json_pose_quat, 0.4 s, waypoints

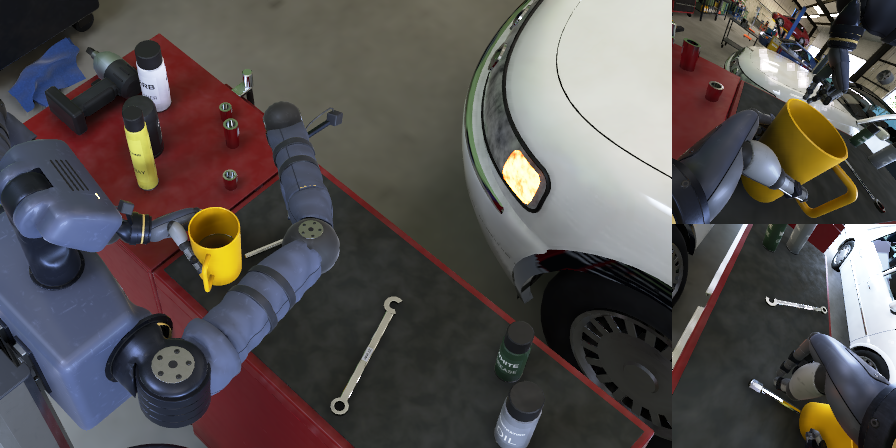R 565 3 115, 6 17 -98, -32 -93 -18, 0, tips 15 38 125, 16 52 126, 7 44 74, -10 40 66, -21 39 59. L 397 90 70, 18 -93 -30, -98 -19 -1, 95, tips 15 11 123, 20 -103 125, 4 -96 126, -13 -96 122, -27 -93 108. Camera -244 -847 1791, 41 39 -83, 70 -71 1
{"right": {"position": [0.565, 0.003, 0.115], "rotation": [0.088, -0.983, 0.163, -0.016], "gripper": 0.000, "thumb": [0.015, 0.038, 0.125], "index": [0.016, 0.052, 0.126], "middle": [0.007, 0.044, 0.074], "ring": [-0.010, 0.040, 0.066], "little": [-0.021, 0.039, 0.059]}, "left": {"position": [0.397, 0.090, 0.070], "rotation": [0.373, 0.622, -0.515, 0.457], "gripper": 0.095, "thumb": [0.015, 0.011, 0.123], "index": [0.020, -0.103, 0.125], "middle": [0.004, -0.096, 0.126], "ring": [-0.013, -0.096, 0.122], "little": [-0.027, -0.093, 0.108]}}

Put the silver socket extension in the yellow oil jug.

{"right": {"position": [0.566, 0.022, 0.024], "rotation": [-0.006, -0.974, 0.182, -0.133], "gripper": 0.023, "thumb": [0.015, 0.020, 0.125], "index": [0.015, 0.073, 0.126], "ring": [-0.010, 0.041, 0.066]}, "left": {"rotation": [0.374, 0.623, -0.514, 0.456], "gripper": 0.080, "thumb": [0.015, -0.008, 0.128], "index": [0.021, -0.095, 0.127], "middle": [0.004, -0.084, 0.125], "ring": [-0.013, -0.091, 0.123]}}
